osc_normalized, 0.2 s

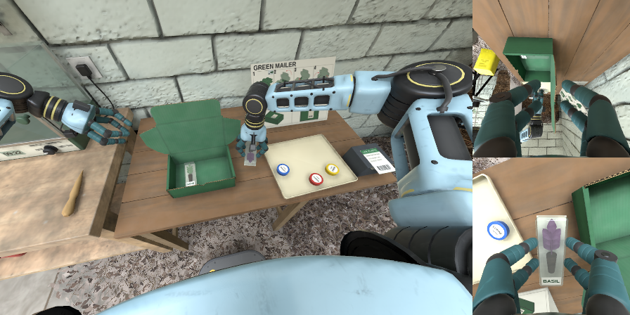R 478 -148 122, 0 0 -100, 29 96 0, 38, tips 19 -27 130, 19 28 131, -19 28 130, -19 -27 131. L 554 261 231, 2 -71 -70, 100 3 0, 30, tips 18 23 131, 19 -23 131, -19 -23 131, -19 23 131. Base. Head -12 54. Camera 126 -15 592, 57 -12 -81, -21 -98 0

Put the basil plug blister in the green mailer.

[0.003, 0.291, -0.007, -0.003, -0.007, 0.128, 0.57, 0.000, 0.000, 0.000, 0.000, 0.000, 0.000, 0.000, 0.000, 0.000, 0.000, 0.000, 0.000, 0.001, 0.002, -0.001, 0.000, 0.000, 0.000, 0.46, 0.000, 0.000, 0.000, 0.000, 0.000, 0.000, 0.000, 0.000, 0.000, 0.000, 0.000, 0.000, 0.000, 0.000, 0.000, 0.000, 0.000]
